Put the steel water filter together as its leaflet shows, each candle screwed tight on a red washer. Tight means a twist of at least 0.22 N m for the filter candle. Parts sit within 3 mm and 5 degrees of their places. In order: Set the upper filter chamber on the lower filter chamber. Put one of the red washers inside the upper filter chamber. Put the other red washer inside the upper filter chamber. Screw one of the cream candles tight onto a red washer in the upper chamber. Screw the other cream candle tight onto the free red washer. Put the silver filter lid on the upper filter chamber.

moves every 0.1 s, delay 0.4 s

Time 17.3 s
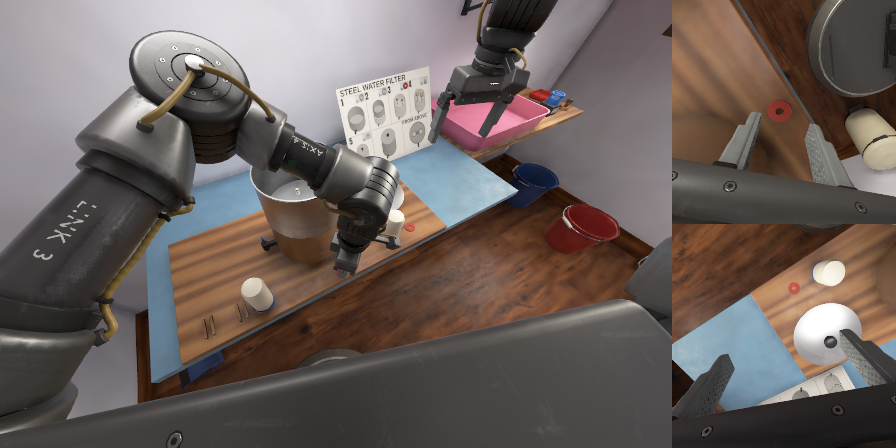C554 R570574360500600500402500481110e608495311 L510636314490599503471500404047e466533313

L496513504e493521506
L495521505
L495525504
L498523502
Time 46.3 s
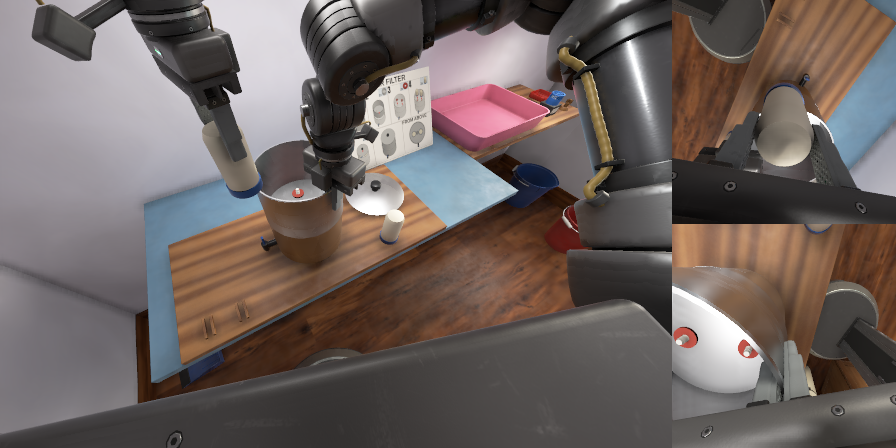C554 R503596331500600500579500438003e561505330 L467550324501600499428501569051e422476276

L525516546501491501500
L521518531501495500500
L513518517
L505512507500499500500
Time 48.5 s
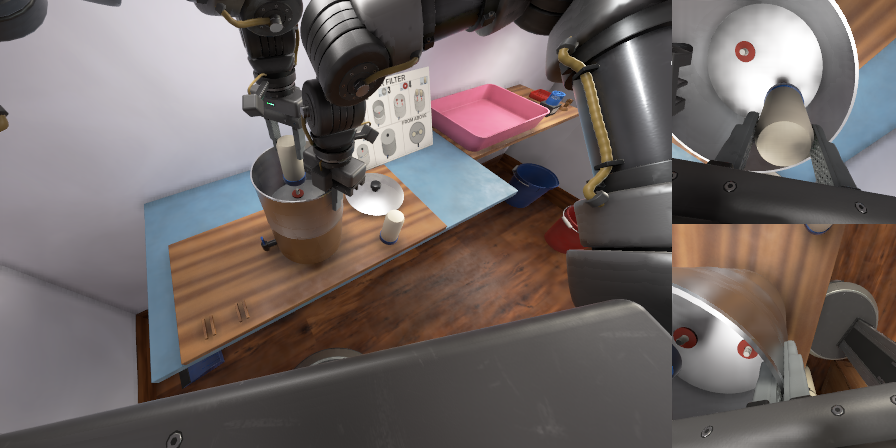C554 R503596331500600500579500438003e562505330 L478584356500600500413500549051e441503304

R500498500500500501500 L500505499
hold
hold
L500502500500517500500
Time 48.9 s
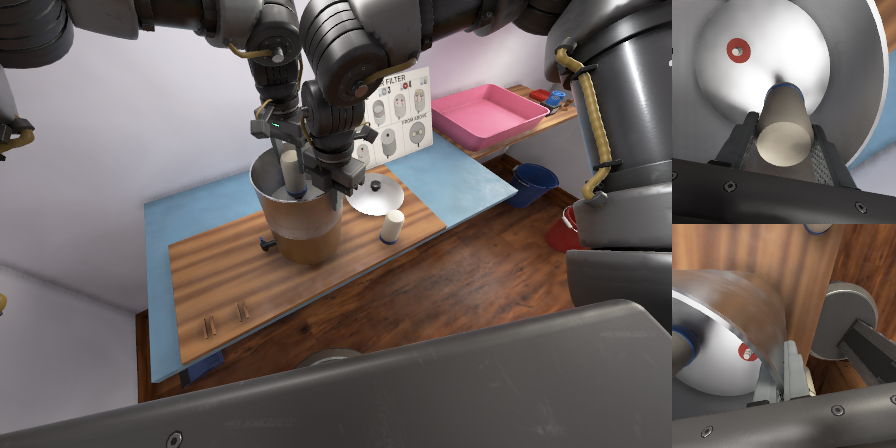C554 R503597331500600500579500438003e561505330 L479591356500600500413500549052e441506306

L500502500500534500500
R499498499 L500502500500549500500
L500502500500556500500
L500502500500559500500
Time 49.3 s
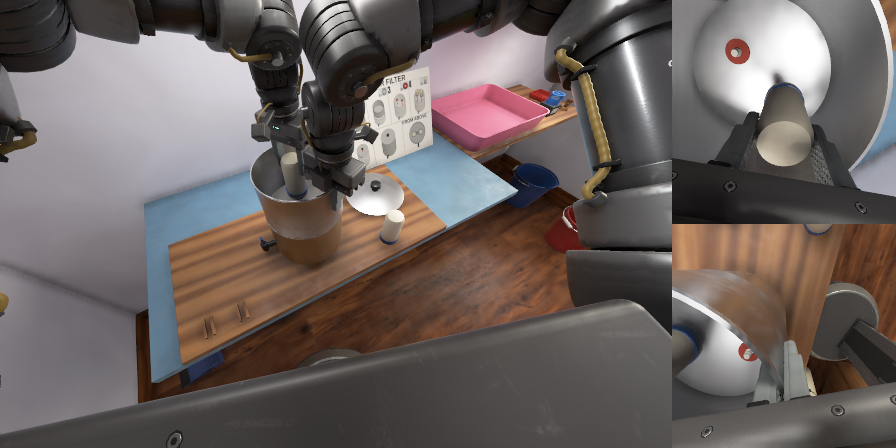C554 R503597331500600500578500438003e561505330 L478592356500600500414500551051e440506306

L500502500500560500500e503498498
L500502500500561500500e501501501
L499502500500560500500e500502501
R499498499 L499502500500561500500e500502502
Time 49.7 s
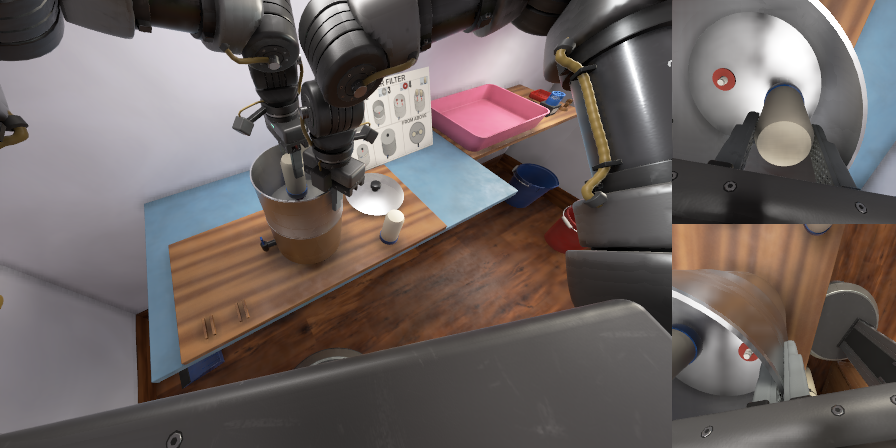C554 R503597331500600500578500438003e561505330 L478592356501600500465501594051e442502304

L500502500501560500500e501502501
L500502501501560500500e501501501
L500502501501561500500e502501501
L500502501501560500500e501501501
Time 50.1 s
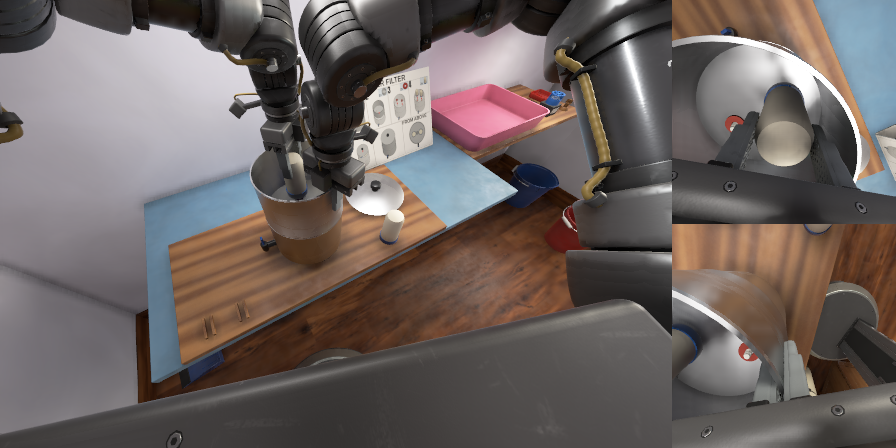C554 R503597331500600500578500438003e561505330 L478592356500600499546500589051e442502304

L500502501501560500500e500501501
R499498499 L500502501501561500500e500501501
L500502501500561500500e501501501
L500502501501561500500e500501501
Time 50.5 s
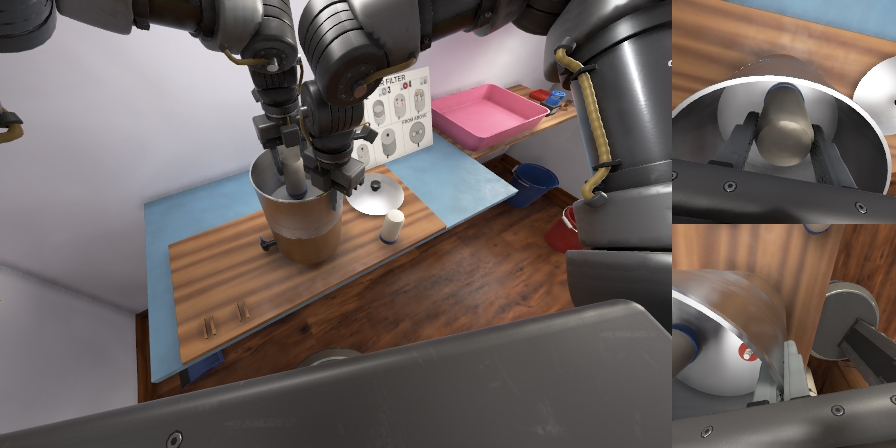C554 R503597331500600500578500437003e561505330 L478592356500600499597500526051e443502304

R499498499500499501500 L500502501501561500500e500501501
L500502501501561500500e501500500
L500502501500560500500e501500500
L501502501500560500500e501501501
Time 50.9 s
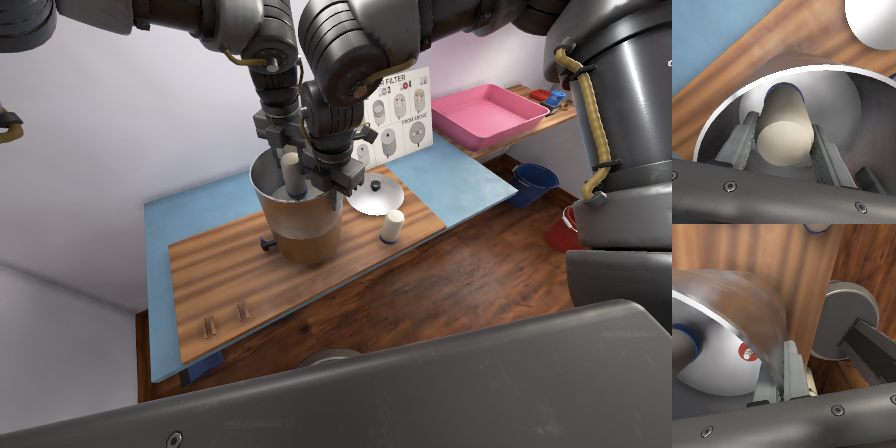C554 R503597331500600500578500437003e561505330 L478592356500600499584500446051e443502304

L501502500500559500500e499502502
L501502500500554500500
L501502500500546500510e500501500
L501502500500528500500
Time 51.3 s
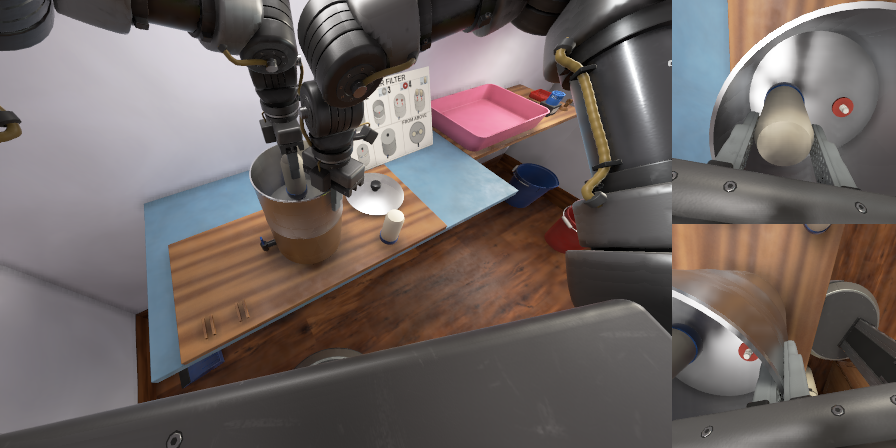C554 R503597331500600500578500437003e561505330 L478592356500600500516500401051e443502304

hold
hold
R500498499500500501500 L500499499500498500500
L500499499500484500500
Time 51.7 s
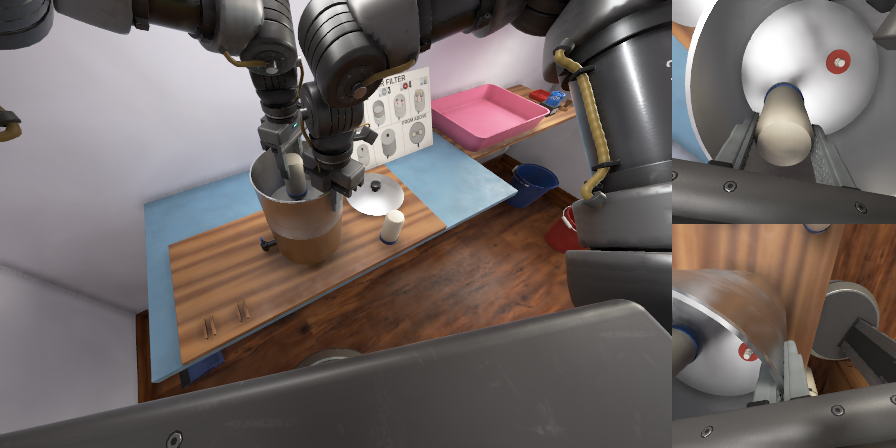C554 R503597331500600500578500437003e560505330 L478592356500600500450500414060e443502304

L500500499500468500500
L500500500500453500500
L499500500500446500500
L500500499500443500500
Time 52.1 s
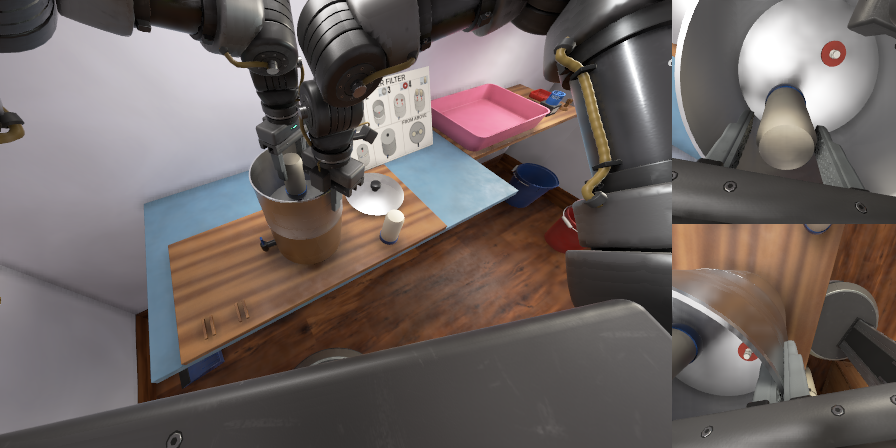C554 R503597330500600500578500438003e561505330 L478592356500600500448500415061e443503304

L500500499500442501500
L500500499500442501500
L500500499500442500500e497507504
L500499499501442500500e498501501
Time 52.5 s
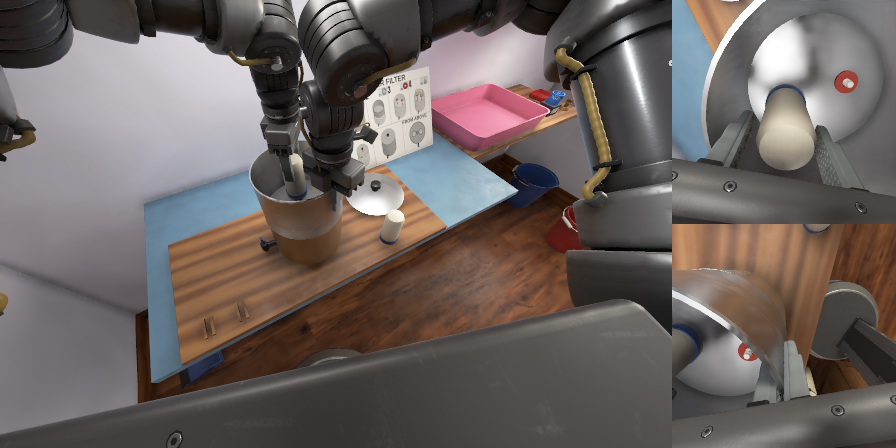C554 R503597330500600500578500438003e561505330 L478592356500600500511500401061e440507307

L500499499500442500500e500500500
L500500499500442500500e500500500
L500500500500442500500e501499500
L500500500500442500500e500500500
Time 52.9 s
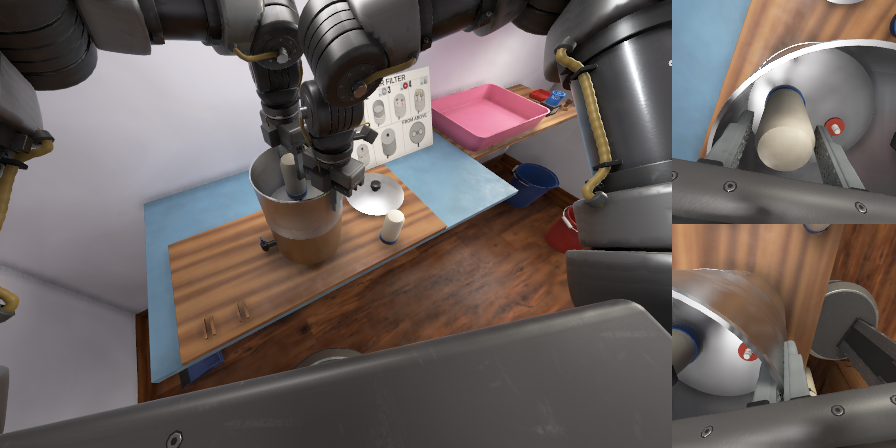C554 R503597330500600500578500438003e561505330 L478593356500600499580500440061e438510309

L501499499500442500500e500501500
L500500499500441500500e500500500
L500499499500442500500e501498500
L500500499500443500500e500500501
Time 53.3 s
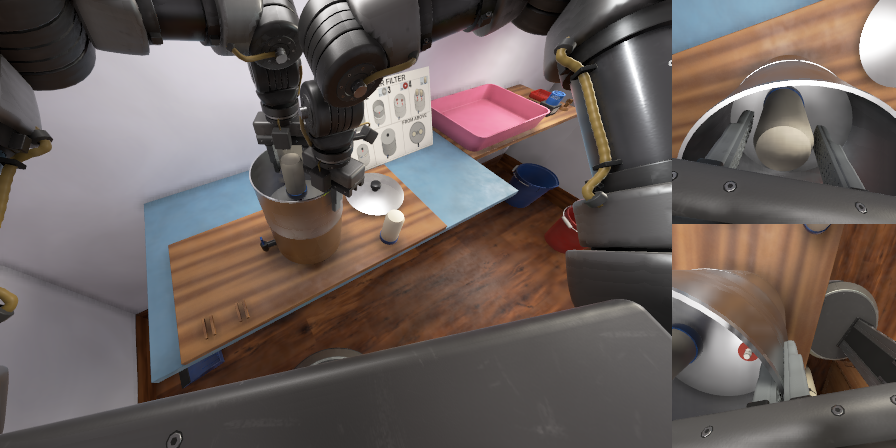C554 R503597330500600500578500438003e561505330 L478593356500600500599500516061e439510309

L500500499500442500500e500501501
L500500500500441500500e500500500
L500499500500442500500e500501500
L500499499500442500500e500500500
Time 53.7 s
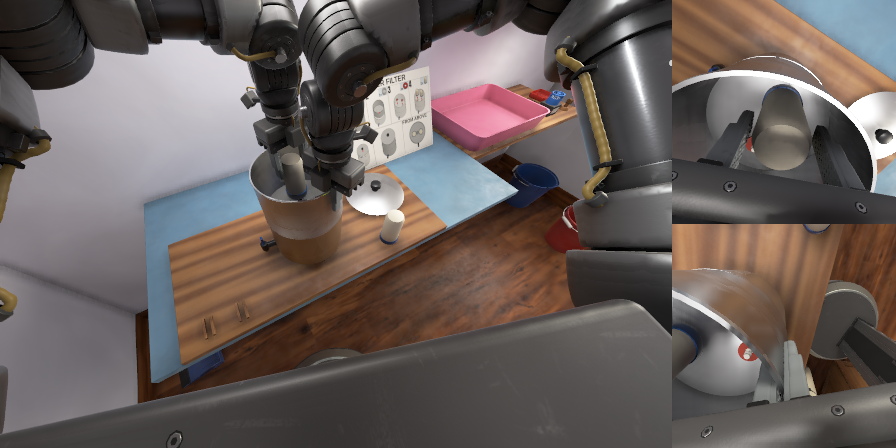C554 R503597330500600500578500438003e561505330 L478592356500600500556500583061e438510309

L500500499500441500500e500499500
L500500500500442500500e500500501
L500500500500443500500e501500500
L500500499500448500500
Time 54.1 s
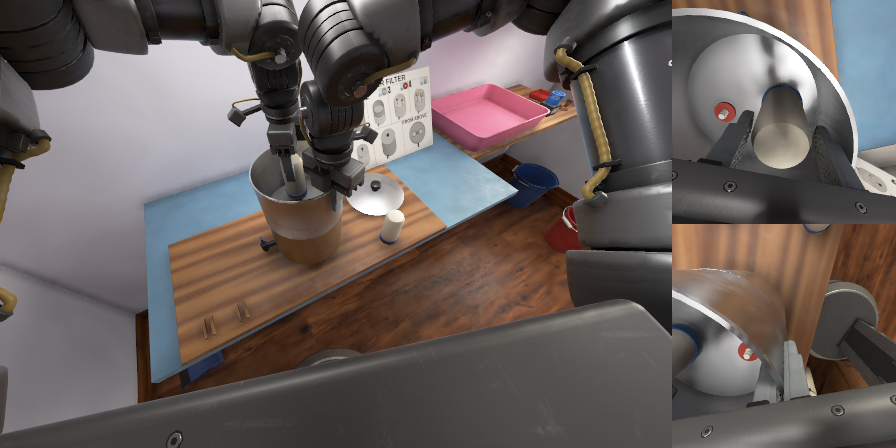C554 R503597330500600500578500438003e561505330 L478592356500600500479500598061e438510309

L500499499500457500500e499502501
R499498500 L500499500500474500500
hold
L500500499500498500500
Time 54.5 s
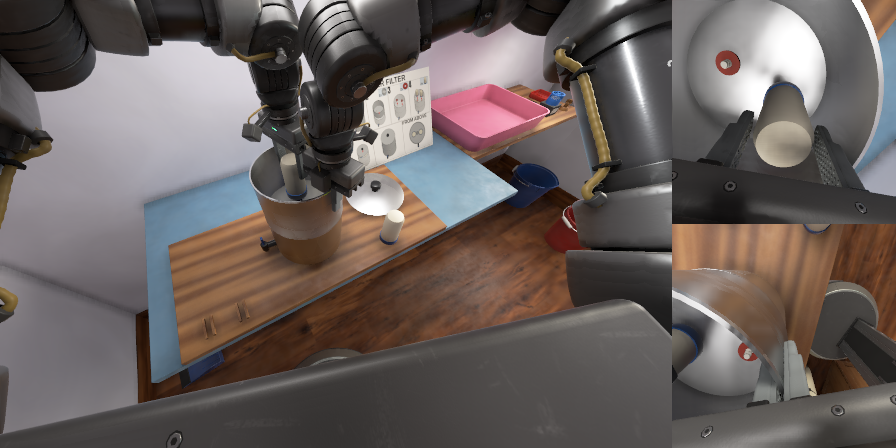C554 R503597330500600500578500438003e561505330 L478593356500600500415500552061e438510309

hold
L500500499500500500484
hold
hold
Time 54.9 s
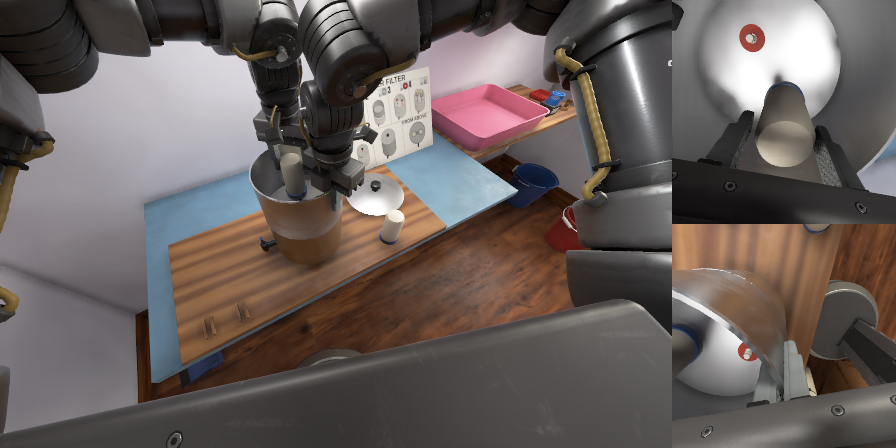C554 R503597330500600500578500438003e560505330 L478592356500600500403500523061e438511309

hold
hold
hold
hold
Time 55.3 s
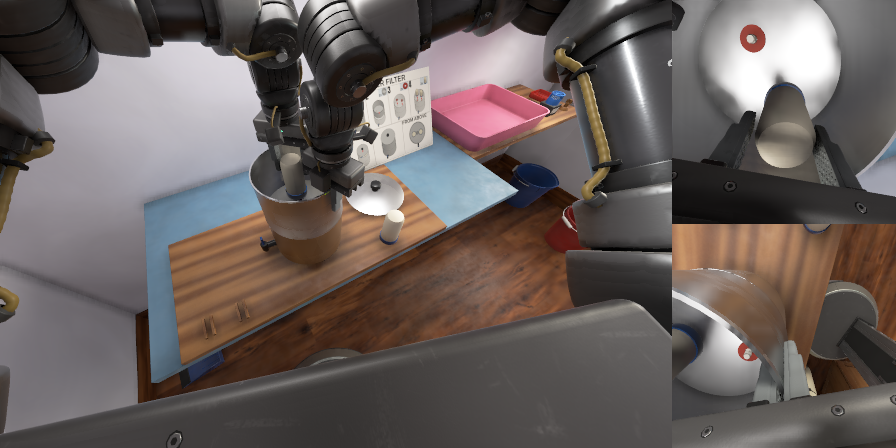C554 R503597330500600500578500438003e561505330 L478593356500600500403500523051e438511309

hold
L500500500500517500500
L500500500500535500500
L500500500500549500500e505488494
L500500500500555500500
L500500500500558500500
L500500500500560500500
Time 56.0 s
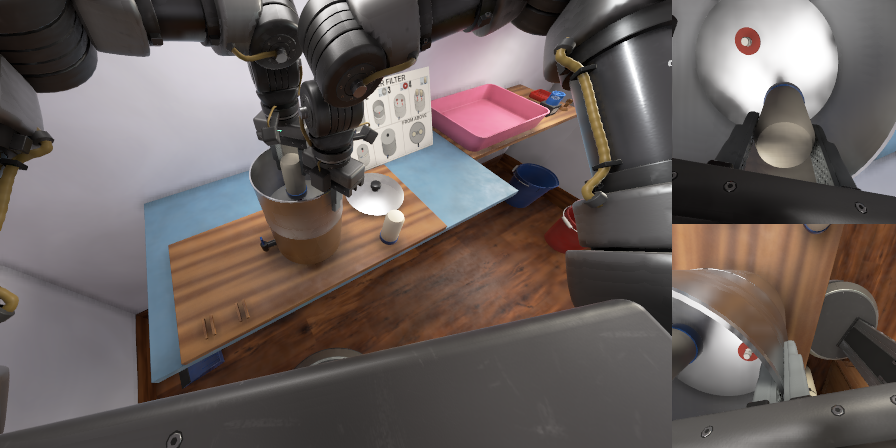C554 R503597330500600500578499437003e561505330 L478593356500600500410500545051e438510309

L499500500500560500500e510487492
L499500500500559501500e508490493
L499500500500560501500e504497498
L499500501500559501500e501502501
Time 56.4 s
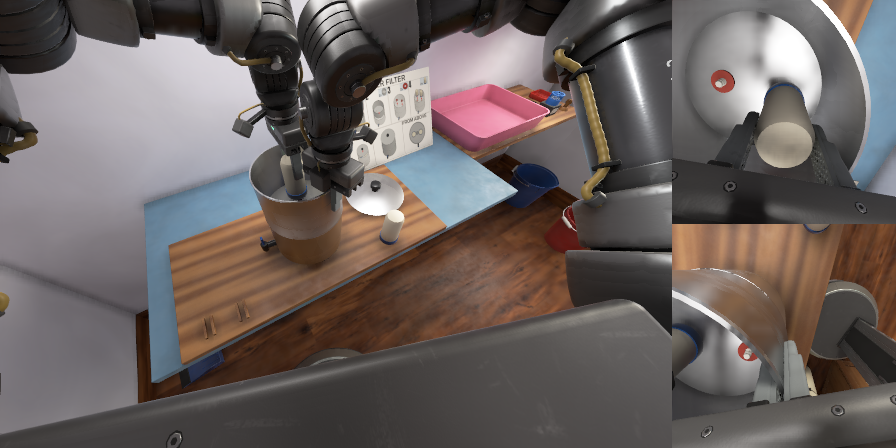C554 R503597331500600500578499437003e561505330 L478593356501600500469500595051e440505306

L499500501500560500500
L499500501501559500500e503499499
L500500501501559501500e502500500
L500500501501560501500e501501501
